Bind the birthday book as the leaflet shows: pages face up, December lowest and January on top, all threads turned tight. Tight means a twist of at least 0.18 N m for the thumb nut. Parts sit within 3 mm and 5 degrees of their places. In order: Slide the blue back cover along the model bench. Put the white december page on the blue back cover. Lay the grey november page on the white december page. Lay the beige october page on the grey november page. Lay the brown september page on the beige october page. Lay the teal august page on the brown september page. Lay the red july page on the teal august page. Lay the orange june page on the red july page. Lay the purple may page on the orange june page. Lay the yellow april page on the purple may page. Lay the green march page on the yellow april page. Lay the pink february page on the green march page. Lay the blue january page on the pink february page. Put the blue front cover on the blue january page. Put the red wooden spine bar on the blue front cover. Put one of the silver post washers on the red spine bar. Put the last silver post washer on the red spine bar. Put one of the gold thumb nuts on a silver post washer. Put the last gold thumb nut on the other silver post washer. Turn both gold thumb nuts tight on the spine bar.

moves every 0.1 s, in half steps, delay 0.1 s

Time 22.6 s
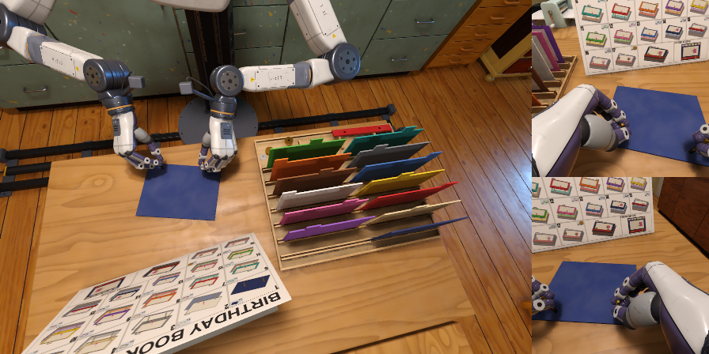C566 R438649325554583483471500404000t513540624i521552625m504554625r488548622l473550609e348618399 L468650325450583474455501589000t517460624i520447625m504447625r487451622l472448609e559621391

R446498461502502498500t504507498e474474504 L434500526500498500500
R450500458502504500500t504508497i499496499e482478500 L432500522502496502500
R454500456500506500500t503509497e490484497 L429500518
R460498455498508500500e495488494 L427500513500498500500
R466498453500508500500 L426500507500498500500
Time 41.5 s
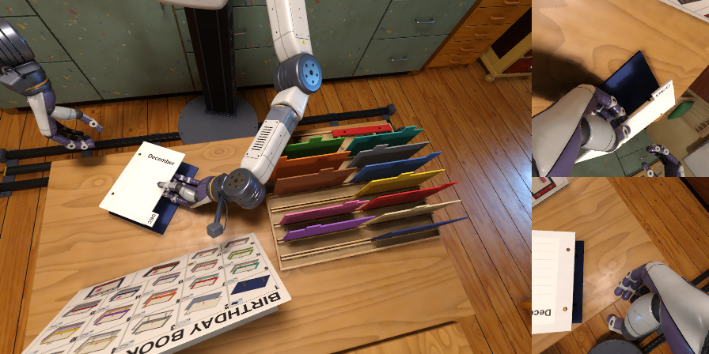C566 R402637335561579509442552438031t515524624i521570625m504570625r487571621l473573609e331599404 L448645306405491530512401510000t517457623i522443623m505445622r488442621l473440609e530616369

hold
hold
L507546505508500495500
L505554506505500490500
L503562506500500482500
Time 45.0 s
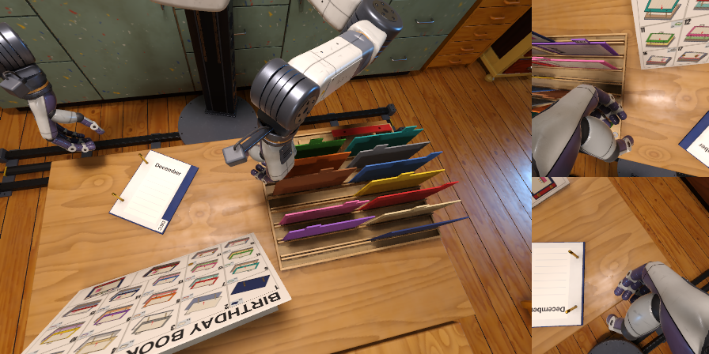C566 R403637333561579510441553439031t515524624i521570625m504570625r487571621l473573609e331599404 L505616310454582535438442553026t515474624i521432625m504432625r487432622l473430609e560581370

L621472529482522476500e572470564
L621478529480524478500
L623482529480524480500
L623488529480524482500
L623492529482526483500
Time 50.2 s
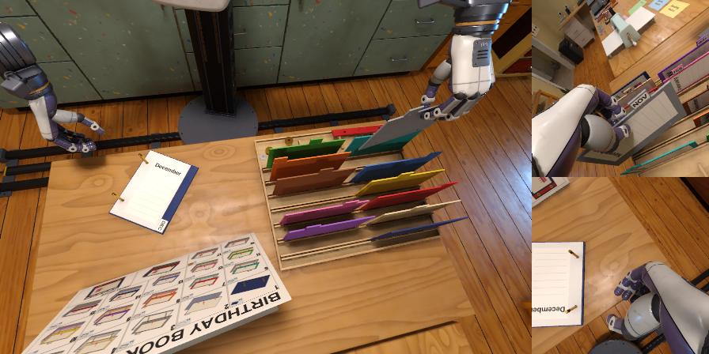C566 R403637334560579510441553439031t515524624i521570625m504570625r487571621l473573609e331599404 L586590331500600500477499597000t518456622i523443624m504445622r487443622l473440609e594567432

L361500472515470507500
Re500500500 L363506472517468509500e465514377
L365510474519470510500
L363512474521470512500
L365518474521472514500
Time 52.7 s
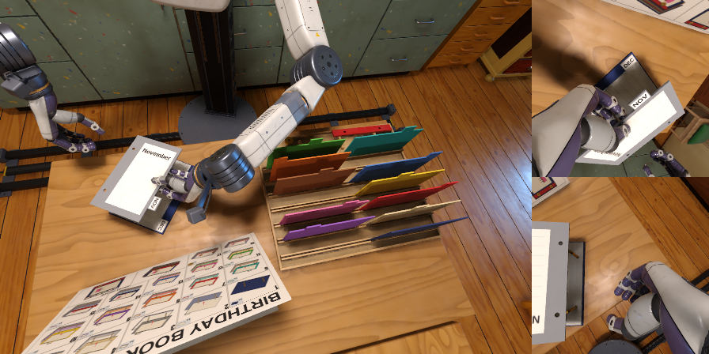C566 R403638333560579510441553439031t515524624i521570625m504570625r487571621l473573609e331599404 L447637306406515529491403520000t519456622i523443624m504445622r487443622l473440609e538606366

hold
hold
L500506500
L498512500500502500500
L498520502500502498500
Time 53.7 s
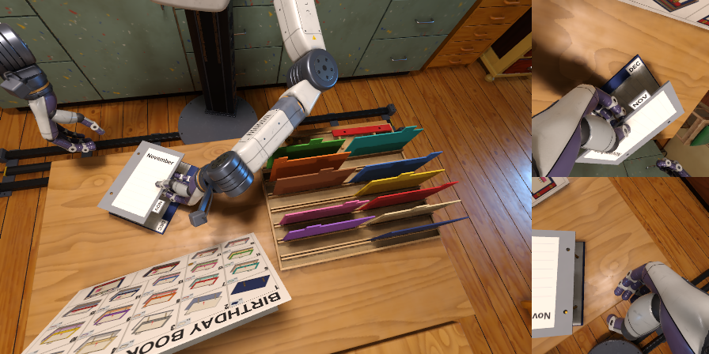C566 R403638333560579510441553439031t515524624i521570625m504570625r487571621l473573609e331599404 L447644306406516530490403521000t519456622i523443624m504445622r487443622l473440609e536609367

hold
hold
hold
L500504500500500496500
L500512500497500492500
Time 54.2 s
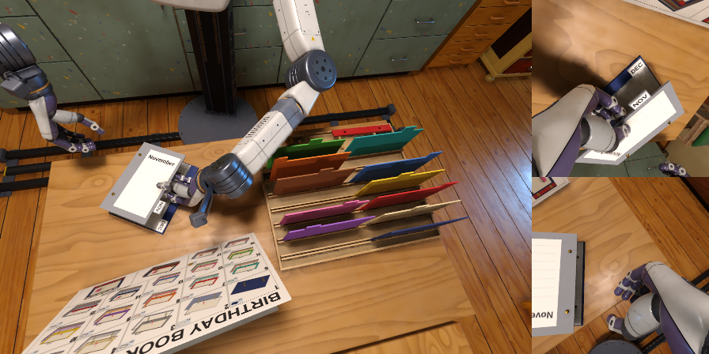C566 R403638333560579510441553439031t515524624i521570625m504570625r487571621l473573609e331599404 L447645306406517531490403521000t519456622i523443624m504445622r487443622l473440609e536609367

L498522502495500486500
L496530502494500480500
L496526502494500482500
L498518500495500488500
L500508500497500494500
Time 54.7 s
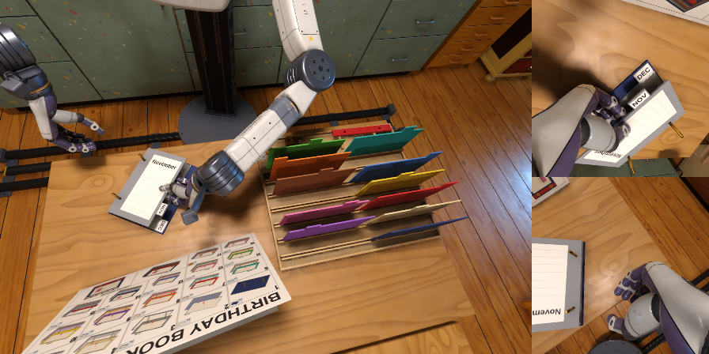C566 R403638333560579510441553439031t515524624i521570625m504570625r487571621l473573609e331599404 L447652306409530530477406525000t519456622i523443624m504446622r487443622l473440609e535608366

hold
hold
Lt502482491i499510496m500507496
Lt500494498i500503499m500502499
L500500500t500501500i500499500m500499500r500499500l500499500
Lt500503500i500497500m500497500r500496500l500496500
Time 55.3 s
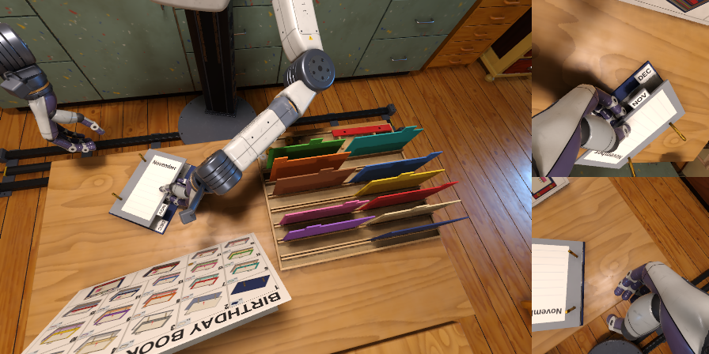C566 R403638333561579510441553439031t515524624i521570625m504570625r487571621l473573609e331599404 L447652306410531530476406526000t519457622i523443624m504446622r487443622l473440609e534608365

Lt500504500i500495500m500495500r500494500l500494500
Lt498514501i500489501m500488502r500490500l500491500
Lt497514501i499492501m500484503
Lt497510501i498496501m500483503
Lt498504501m500485503
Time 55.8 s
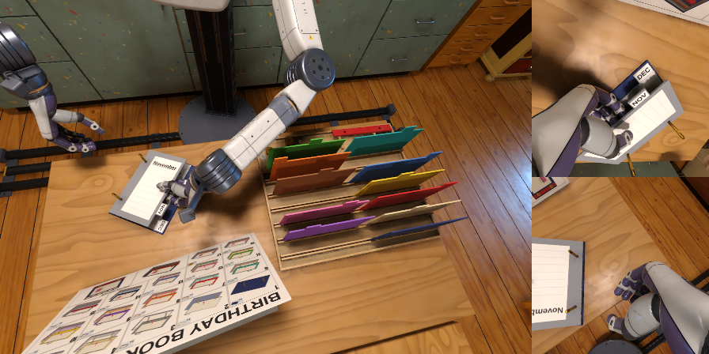C566 R403637334560579510441553439031t515524624i521570625m504570625r487571621l473573609e331599404 L447651306410532529476406526019t517469623i523433625m504438623r487433622l473431609e534608365

Lm500486502
hold
L502510500m500487502
L504508500m499487502
L510508497t500501500
L517506492m499487502
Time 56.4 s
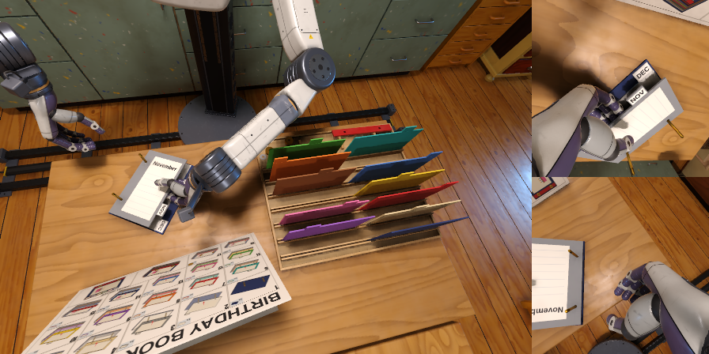C566 R403637334561579510441553439031t515524624i521570625m504570625r487571621l473573609e331599404 L446651307410532529475407526026t515473624i521432625m504432624r487431622l473430609e535608365

L531502487500500496500
L543494484497502490500
L553476481494504482500
L555452481492506475500m500496501
L555422483489510467500m500509500e520426480
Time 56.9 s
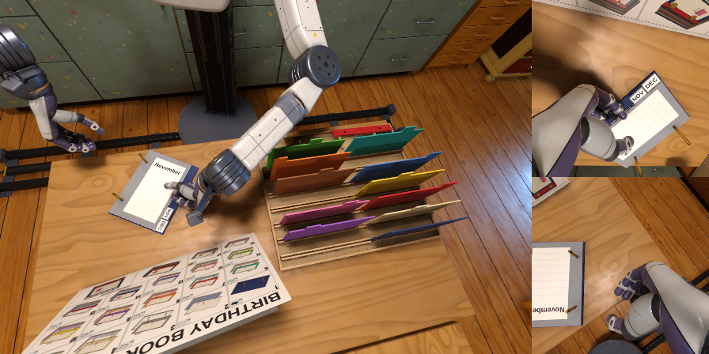C566 R403638333561579510441553439031t515524624i521570625m504570625r487571621l473573609e331599404 L454649304413538530470409528033t515474624i521432625m504420626r487431622l472430609e537605365

L559404489487512463500m500512499
L571398490487512463500m500510499
L587402490485514463500
L599412489485514465500
L610424490485516467500
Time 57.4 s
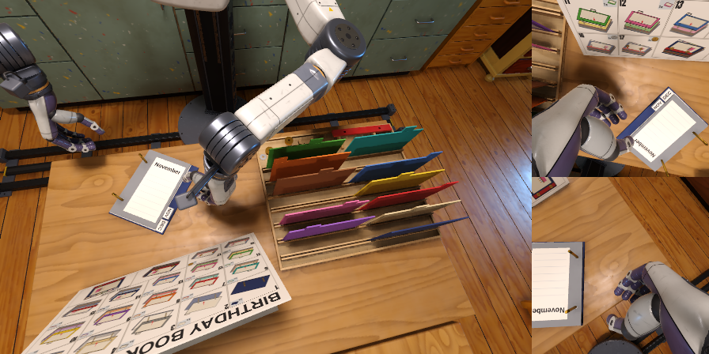C566 R403638333561579510441553439031t515524624i521570625m504570625r487571621l473573609e331599404 L472628301432566531447426541027t515474624i521432625m504432626r487431622l472430609e544586361

L616436492485516469500
L620444491485518469500e548452522
L622454491483518471500e550456526
L622460489484518475500
L626468491484520477500
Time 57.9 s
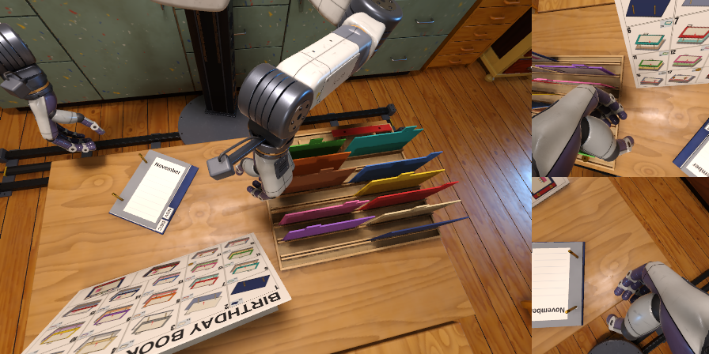C566 R403638333561579510441553439031t515524624i521570625m504570625r487571621l473573609e331599404 L503612298457586529437449558027t515474624i521432625m504432626r487431622l472430609e556573366

L628474491484520477500
L630480490482522480500
L630484490482522481500
L630488492482522483500e555494553
L630492490482524483500e547494554
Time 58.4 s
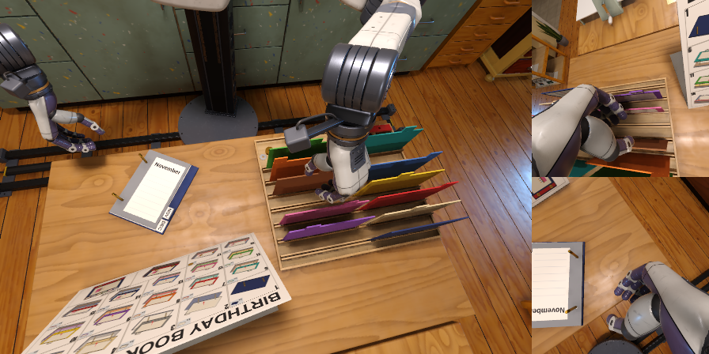C566 R403638333561579510441553439031t515524624i521570625m504570625r487571621l473573609e331599404 L537606296479595521442470576027t515474624i521432625m504432626r487431622l473430609e570570377

L632496490483526485500e545498554
L632502490485526487500e539502551
L632506490485526489500
L632512490485528491500
L632520492485528493500
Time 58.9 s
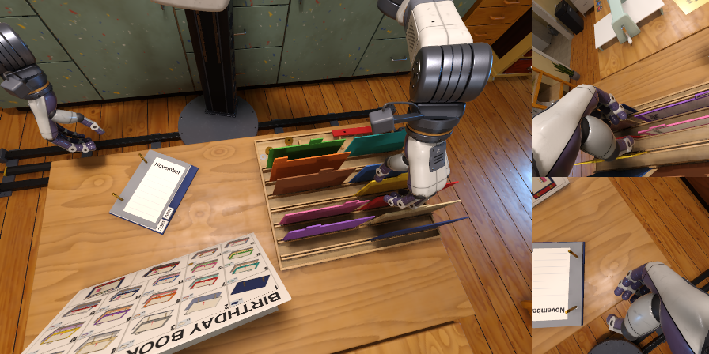C566 R403637333561579510441553439031t515524624i521570625m504570625r487571621l473573609e331599404 L571605293494599511458488590027t515474624i521432625m504432626r487431622l472430609e580570390

L624526491486528495500
L606538493490524495500
L580546493492518497500
L546542496496510498500
L520532498
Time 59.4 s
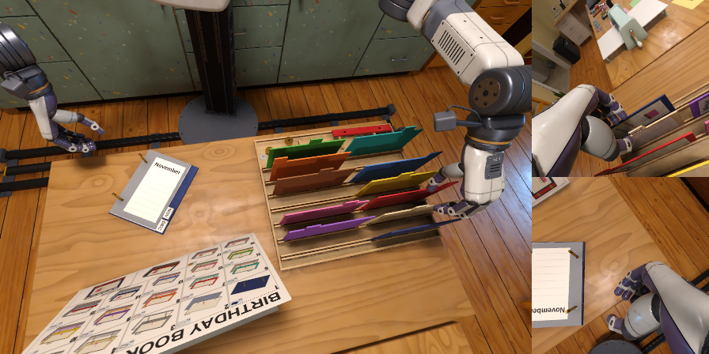C566 R403638333560579510441553439031t515524624i521570625m504570625r487571621l473573609e331599404 L600613291500600501479499598027t515474624i521432625m504432626r487431622l472430609e583573395

L504518500
hold
hold
hold
L498522500t500495500i500504500m500506499r500506500l500505500
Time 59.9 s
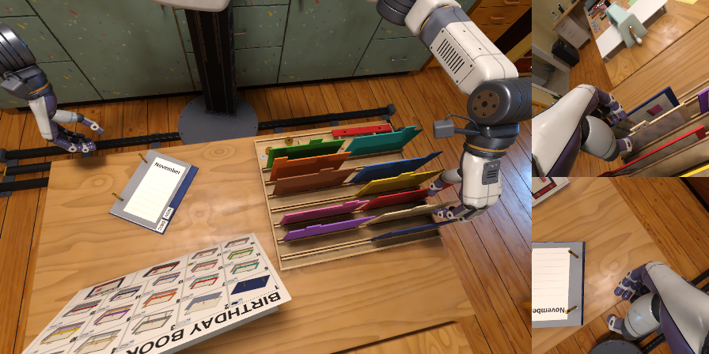C566 R403638333560579510441553439031t515524624i521570625m504570625r487571621l473573609e331599404 L603617291500600501480499598027t515474624i521432625m504432626r487431622l472430609e583575395

L498542502
L500558502i500505500
L500556502t500497499i500501500m501500500l500502500
L500542502t501489497i499506499m501502500e500506502
L498522500498502500500t500495499i500503499m500501500
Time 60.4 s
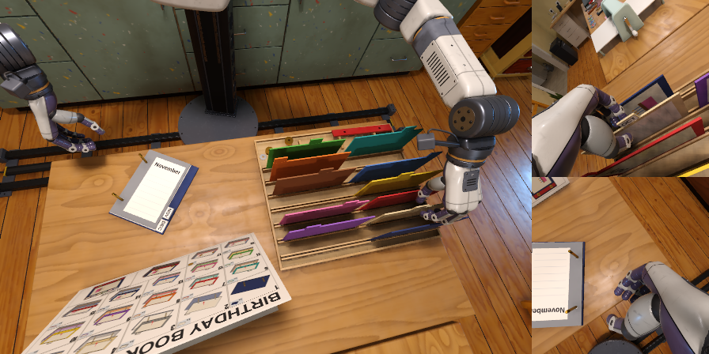C566 R403638333560579510441553439031t515524624i521570625m504570625r487571621l473573609e331599404 L602629292500600501480499598016t516468624i521437625m504437625r487437622l472436609e583578396

L500508500t501488496i500507498m500504499
L500504502500500500500t499506502i500498501m500499501
Lt499506502m500499500
L500500500m500499501
hold
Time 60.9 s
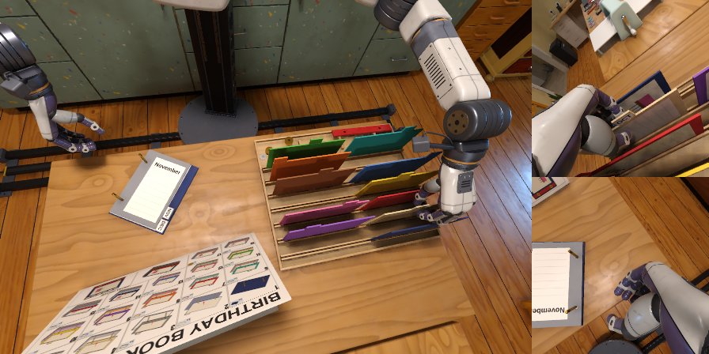C566 R403638333560579510441553439031t515524624i521570625m504570625r487571621l473573609e331599404 L602631292500600500481500598012t515466624i521439625m504438625r487437622l472436609e583578396

Lt502488498i500510497m500509497r500505500l500505500
Lt503479494i500511496m500511495
Lt504479493i500511496m500511495
Lt504477489i500511495m501510494
Lt504474486
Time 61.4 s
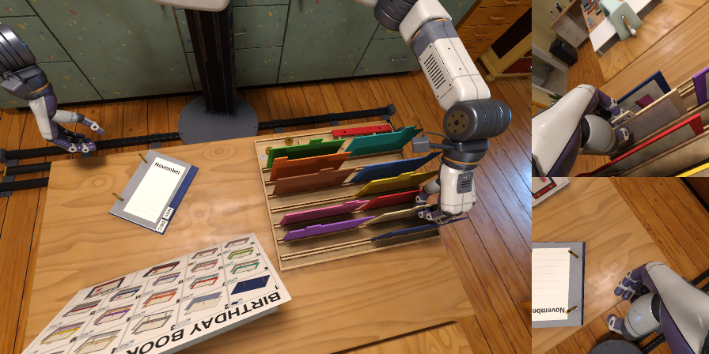C566 R403638333560579510441553439031t515524624i521570625m504570625r487571621l473573609e331599404 L602631292500600500481500598000t517458623i521445624m504445623r487442622l472441609e583578396

Lt504475486
Lm500510494
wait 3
L500486500
L500468500
L500436500
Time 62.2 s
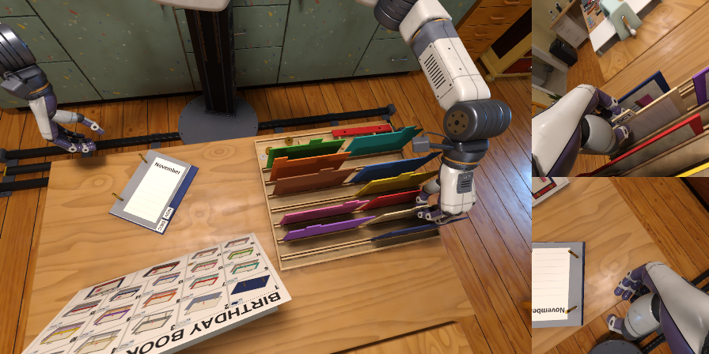C566 R403638333560579510441553439031t515524624i521570625m504570625r487571621l473573609e331599404 L602630292500600500481500598000t518457622i523445624m505445623r487442622l472441609e583578396

L500408500
L500382500
L496372500
L482370502e491458485
L460384504502496500500e491460489
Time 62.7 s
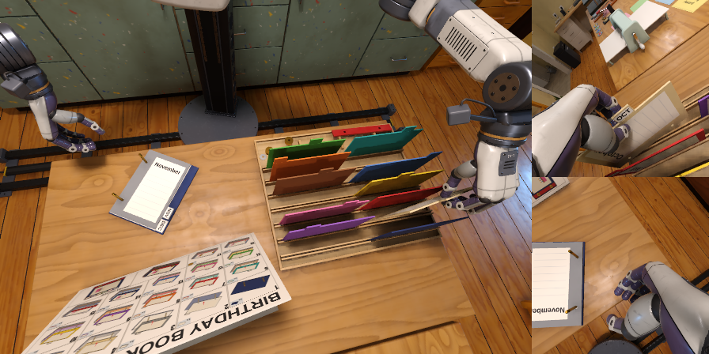C566 R403638333560579510441553439031t515524624i521570625m504570625r487571621l473573609e331599404 L602606292500600500481500598000t519456622i523444624m505445622r487442622l472441609e583572395

L420418507504490502500e495474494
L388458510508484501500e495490494
L370484510510478503500e491494485
L366500510514474505500e482492474
L369506512517472509500e475490464
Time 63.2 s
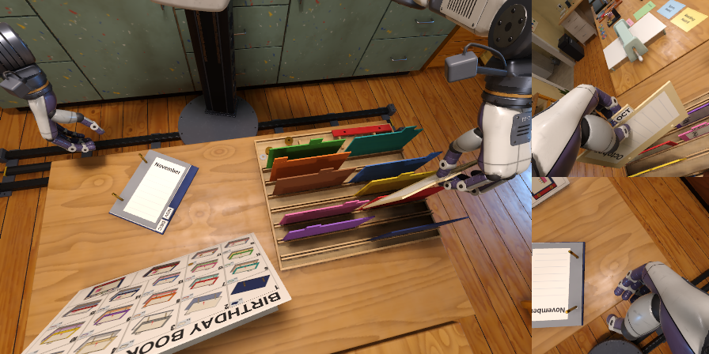C566 R403637333560579510441553439031t515524624i521570625m504570625r487571621l473573609e331599404 L581588293499600504470496595000t519456622i523444624m505445622r487442622l472441609e581566393

L366508510517472509500
L369514512517472511500
L371516512517474513500
L369516512520476516500
L371518512520476516500e445496445
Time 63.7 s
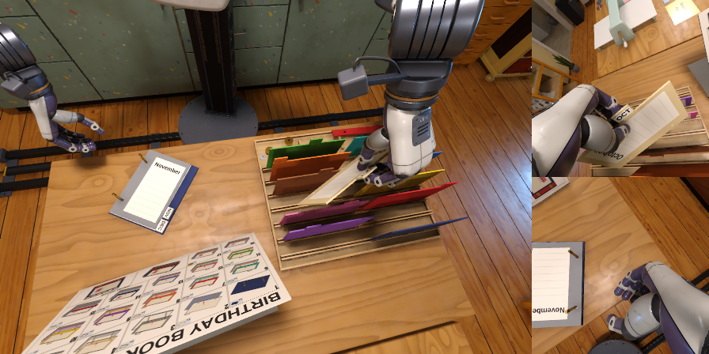C566 R403638333560579510441553439031t515524624i521570625m504570625r487571621l473573609e331599404 L547590297488598516449480584000t519456622i523443624m505445622r487442622l472441609e573565382

L373520511520476518500e445496451
L373520511520478520500
L374524511520480522500
L374528511520480524500
L377532513518480524500
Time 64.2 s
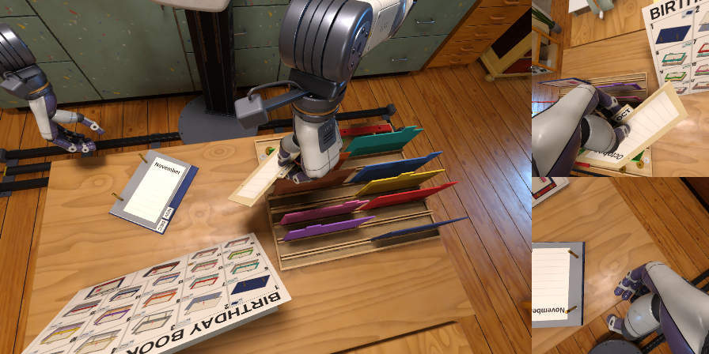C566 R403637333560579510441553439031t515524624i521570625m504570625r487571621l473573609e331599404 L513595300468590528439457567000t519456622i523443624m505445622r487442622l472441609e559565369

L377534513518480526500e447526469
L379538513519482530500e451526472
L379542513517484533500
L383550512517484535500
L385556512515484537500
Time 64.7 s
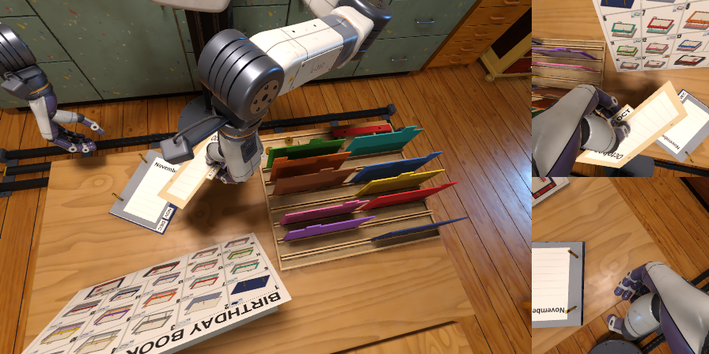C566 R403638334560579510441553439031t515524624i521570625m504570625r487571621l473573609e331599404 L480604303442574534443433548000t519456622i523443624m505445622r487442622l472441609e546573361

L391570512515486537500
L401582511515488539500
L418592509516488543500
L442598507514488543500
L468592505512488539500e502578528
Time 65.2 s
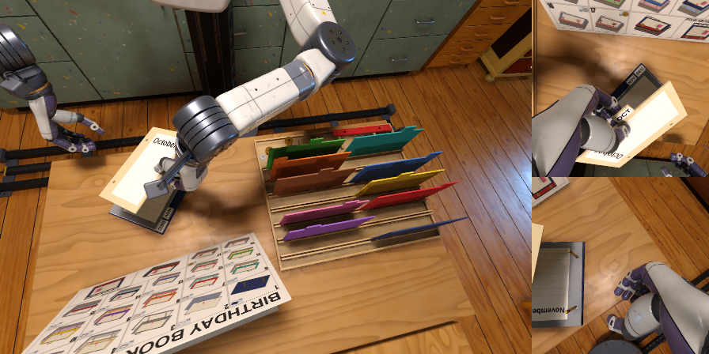C566 R403638333560579510441553439031t515524624i521570625m504570625r487571621l473573609e331599404 L453621306418545534464412531000t519456622i523443624m505445622r487442622l472441609e537591360

L486576501509490535500e507564530
L498556500506494528500
L502536500504496518500
hold
L502504500
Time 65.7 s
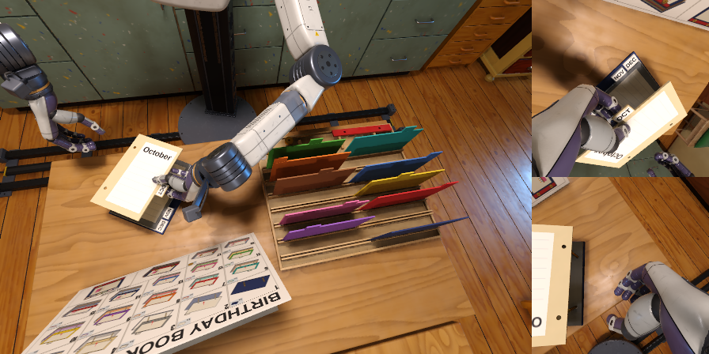C566 R403638333560579510441553439031t515524624i521570625m504570625r487571621l473573609e331599404 L447638306407519531488403522000t519456622i523443624m505445622r487442622l472441609e538606366

hold
hold
L500506500
L500510500500500498500
L500518500500500496500
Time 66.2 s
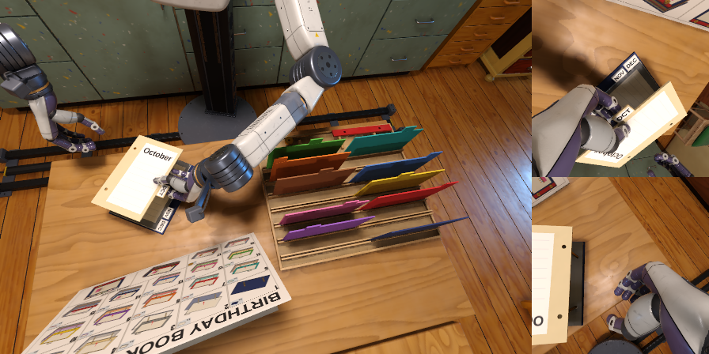C566 R403638333560579510441553439031t515524624i521570625m504570625r487571621l473573609e331599404 L447638306406518530488403522000t519456622i523443624m505445622r487442622l472441609e538606366

L502522500499500494500
L502524500
L502522500
L500518500
L500510500498498498500
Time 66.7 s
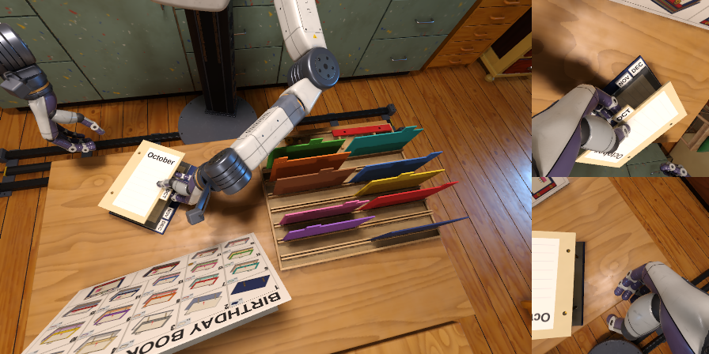C566 R403638333560579510441553439031t515524624i521570625m504570625r487571621l473573609e331599404 L448644306407521531485404522000t519456622i523443624m505446622r487442622l472441609e537608366

L500504500
L500502500500500500500
hold
hold
L500498500
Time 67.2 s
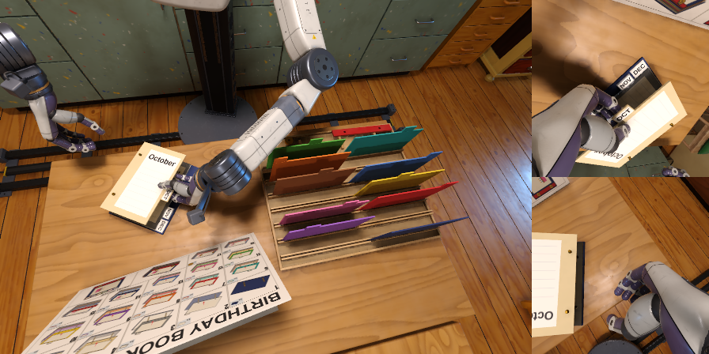C566 R403638333560579510441553439031t515524624i521570625m504570625r487571621l473573609e331599404 L448645306407522530485404522000t519456622i523443624m505446622r487442622l472441609e537608366

hold
hold
L500498500
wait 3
L500504502498500498500
L500512502497500494500
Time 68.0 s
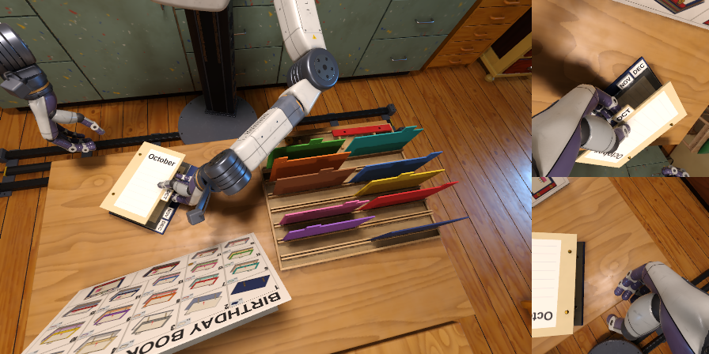C566 R403638333560579510441553439031t515524624i521570625m504570625r487571621l473573609e331599404 L448645306407522530485404522000t519456622i523443624m505446622r487442622l472441609e537608366

L498524502495500486500
L496528500492500483500
L496524500495500486500
L498518500495500490500
L500510500
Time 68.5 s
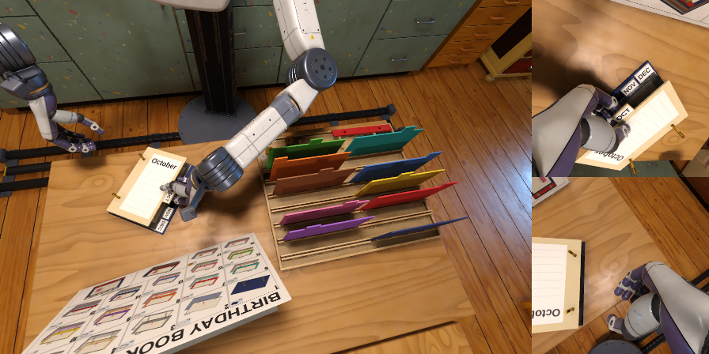C566 R403638333560579510441553439031t515524624i521570625m504570625r487571621l473573609e331599404 L447651307410533529475407526000t519456621i523443624m505446622r487442622l472441609e536608366

hold
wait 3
L500502500
hold
L500502500
hold
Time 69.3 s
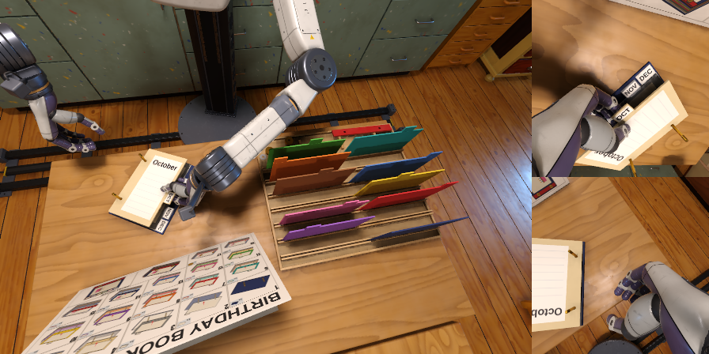C566 R403638333560579510441553439031t515524624i521570625m504570625r487571621l473573609e331599404 L447652307410534528473408528000t519456621i523443624m505446622r487442622l472441609e535608366

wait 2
Lt501488495i499507498m500505498
L500498500t500501500i500501500m500501500
Lt500502500i500498500m500498500r500498500l500498500
Lt500503500i500496500m500496500r500495500l500495500
Lt499511501i500490500m500490501r500490500l500491500
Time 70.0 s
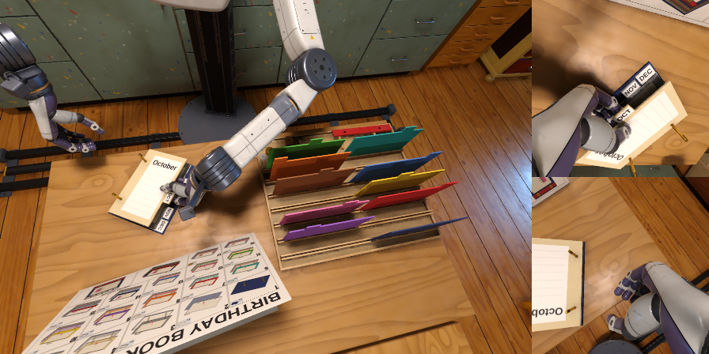C566 R403638333560579510441553439031t515524624i521570625m504570625r487571621l473573609e331599404 L447652307410534528473408528000t519459622i523442625m505445623r487442622l472441609e535608366

Lt497514502i499489501m499489502l500491500
Li499493501m499490503r500494500
Li499499501m499489503r500496500
Lt499503501i499502500m499489503
L502504500m499488503r501498500
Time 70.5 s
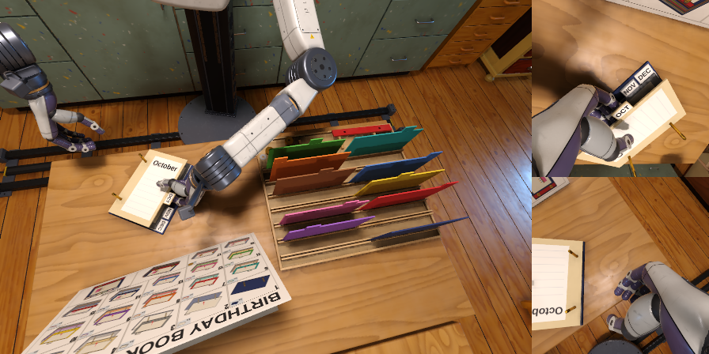C566 R403637334561579510441553439031t515524624i521570625m504570625r487571621l473573609e331599404 L447651307410534528474408528023t516472624i522431626m505437624r487432622l472430609e535608366

L506504499m498487503
L512504497t499500500m498487503r501500500
L521502492500500496500m499487502r500501500
L533496487499502490500
L545482484494504480500
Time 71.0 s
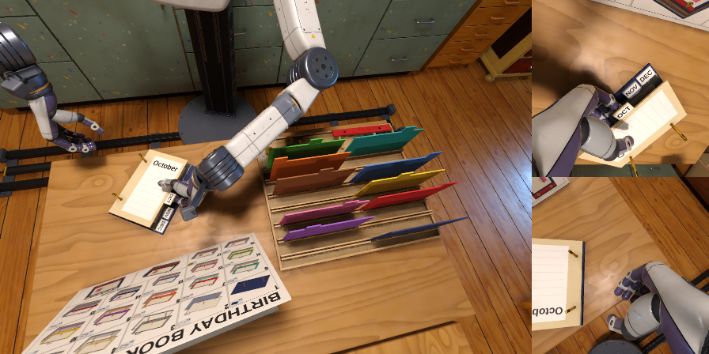C566 R403638334560579510441553439031t515524624i521570625m504570625r487571621l473573609e331599404 L449651306411535528473408528028t515474625i521433625m503428626r488431622l472430609e536607366

L549460482489508469500m500496500e514444481
L547430486484512457500m501507499
L543406492482516451500m501510499
L546392500479518450500
L556384503480522452500m500504500
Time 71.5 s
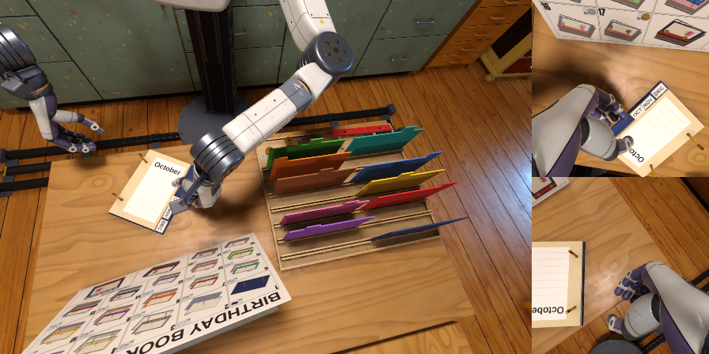C566 R403638333560579510441553439031t515524624i521570625m504570625r487571621l473573609e331599404 L462639303427562530450423539028t515474624i521433625m504428626r488431622l472430609e539593361

L573390506478524454500
L587400510478524458500m500501500
Re500500500 L600416513477526462500e556436521
L608432517477530466500e571448534
L618448518477532470500e580462545
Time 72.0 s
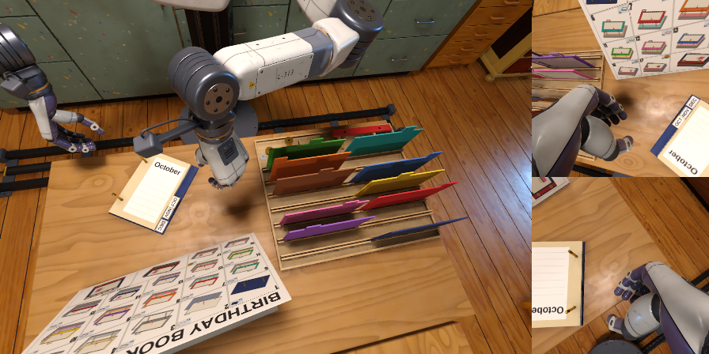C566 R403638333561579510441553439031t515524624i521570625m504570625r487571621l473573609e331599404 L482614304463589525436456563026t515474624i521433625m504432626r488432622l472430609e547574361

L624464517478532474500e590480558
L628476515478534478500e595490572
L628488515478538480500e596500584
L630504517478540484500e595506600
L628518517481540488500
